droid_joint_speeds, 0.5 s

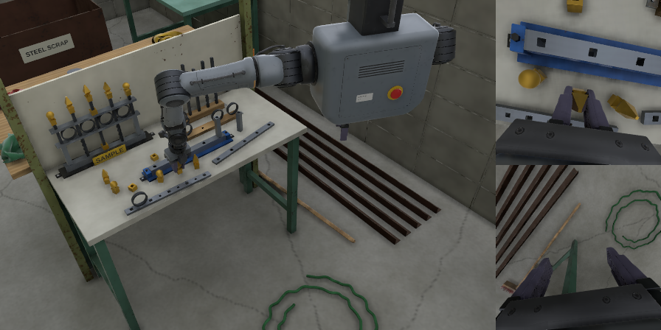R joints 69 23 -113 92 -59 -21 78, 383 -108 13, 0 0 -100, -98 17 0, 94. L joints 65 92 -118 94 -23 -9 -66, 286 625 46, 24 11 -97, 42 -91 0, 24. Torso joints 470. Base. Camera -1138 561 1260, 74 -12 -66, -20 -98 -5

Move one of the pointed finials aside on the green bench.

[0.00, 0.00, 0.00, 0.00, 0.00, 0.00, 0.00, 0.00, -0.05, -0.08, -0.03, -0.07, 0.08, 0.02, 0.03, 1.00, 0.000, 0.000, 0.000, 0.000]
